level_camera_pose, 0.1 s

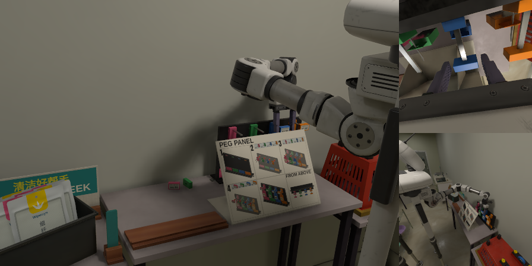R 329 492 1442, 4 99 -9, 90 0 43, 57. Base. Camera 702, 1 34 94, 100 -4 0
R582623610504599491590500543057 B500500500

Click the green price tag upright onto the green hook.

R582620611504599490590500543057
